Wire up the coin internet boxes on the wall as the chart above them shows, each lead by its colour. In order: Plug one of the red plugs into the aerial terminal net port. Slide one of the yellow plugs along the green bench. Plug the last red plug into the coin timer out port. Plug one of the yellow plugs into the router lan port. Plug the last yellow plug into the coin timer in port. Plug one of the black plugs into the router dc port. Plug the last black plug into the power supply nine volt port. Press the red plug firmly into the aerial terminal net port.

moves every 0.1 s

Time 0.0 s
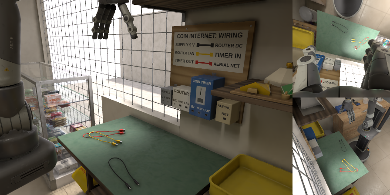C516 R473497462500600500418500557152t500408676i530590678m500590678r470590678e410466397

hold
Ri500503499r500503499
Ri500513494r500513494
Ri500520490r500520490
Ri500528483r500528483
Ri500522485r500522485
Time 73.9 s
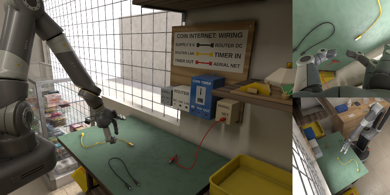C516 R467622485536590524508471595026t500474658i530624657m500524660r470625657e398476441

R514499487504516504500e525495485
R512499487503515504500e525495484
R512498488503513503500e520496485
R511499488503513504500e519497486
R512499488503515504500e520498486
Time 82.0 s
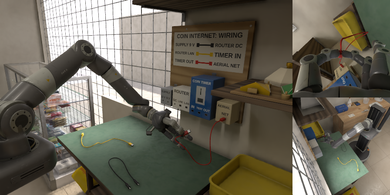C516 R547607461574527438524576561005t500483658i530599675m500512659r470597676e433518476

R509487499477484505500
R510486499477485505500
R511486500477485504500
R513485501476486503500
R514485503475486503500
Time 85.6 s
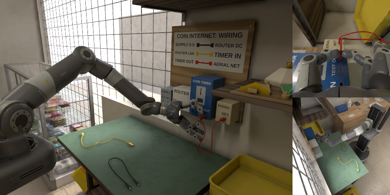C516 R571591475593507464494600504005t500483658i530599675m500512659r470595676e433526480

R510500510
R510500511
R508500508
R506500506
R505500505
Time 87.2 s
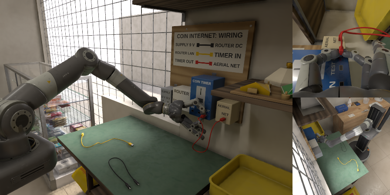C516 R574591479593507465494600504005t500484657i530599675m500512660r470595676e435527480

hold
hold
R500500500
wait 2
R501500501
hold
R502500501
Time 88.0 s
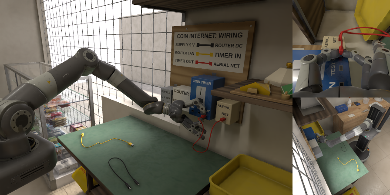C516 R575592479593507464494600504005t500484657i530599675m500512660r470595676e435527479

R502500501
R502500501
R502500502
R502500502
R503500502
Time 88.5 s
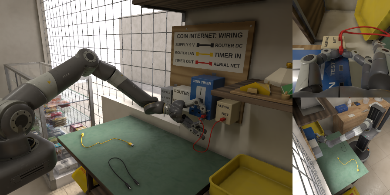C516 R575592479593507464494600504005t500484657i530599675m500512660r470595676e436528479

R503500503
R500500500
hold
hold
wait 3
Rt500517490m500473482
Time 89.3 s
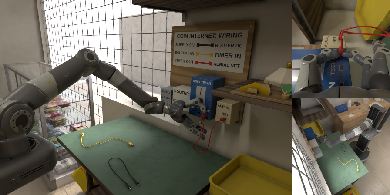C516 R576592479593507465494600504005t500484657i530599675m500512660r470595676e436528479

Rt500508496m500487493
Rt500499500m500499500
Rt500498500m500501500
Rt500497500m500502500
Rt500497499m500503499
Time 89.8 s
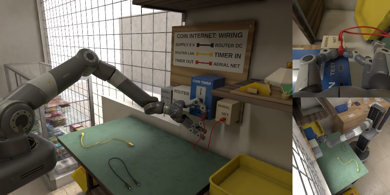C516 R576592479593507464494600504010t500481658i530599675m500515660r470595676e436528479

Rt500494500i500509494m500507499r500511494
Rt500495500i500515491m500507500r500519490
Rt500498500i500520487m500505500r500523486
Ri500514490m500501500r500516489
Ri500507494r500510491
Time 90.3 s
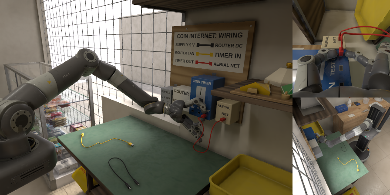C516 R576592479593507464494600504021t500477657i530618663m500521660r470617664e436528479

R499500498499499500500i500505496r500508493
R496500495499497499500i500505496r500508493
R494499494499495498500r500503497
R493499493499495498500i500504496r500504496
R494500493499495498500i500503497
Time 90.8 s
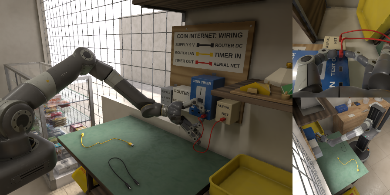C516 R573591476596504471496600502020t500477657i530623659m500521660r470620661e432527480

R494500493499495498500
R494501493499495498500
R494500493499496498500
R496500495499497499500
hold
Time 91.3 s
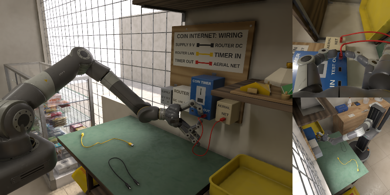C516 R571591473598501478499600500020t500477657i530625657m500521660r470621660e428526482

hold
Rt500501500m500499500r500504496
R500500500t500505500m500495500
hold
Rm500495500r500504496
Rt500503500m500495500
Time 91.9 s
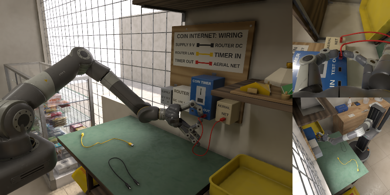C516 R571591473598501478499600500012t500481657i530625657m500516660r470620661e428526482

Rt500503500
Rt500503500
Rt500501499i500499501m500497498
Rt500500501i500501500m500499500
R501500500t500501499i500499501m500497499
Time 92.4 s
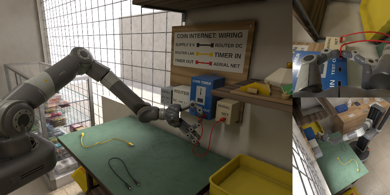C516 R571591473598501478499600500005t500484657i530625657m500512659r470620661e428526482

R502500501t500505497i500495504m500492496r500501499
R503500502t500502500i500496503m500501501r500503498
R503500503i500504496m500503502
R503500504i500509492m500504502r500505496
R505500505m500502501r500504496
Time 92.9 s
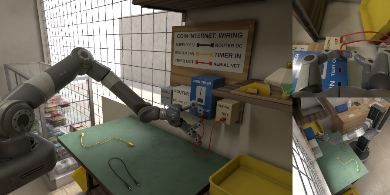C516 R572591474598501478499600500003t500486657i530620661m500513660r470622659e429527482

R506500506t500500502i500505496
R506501507i500503497m500499500r500502498
R507501509i500501499m500499500r500505496
R508501511499499500500t500498503
R508502512r500503497
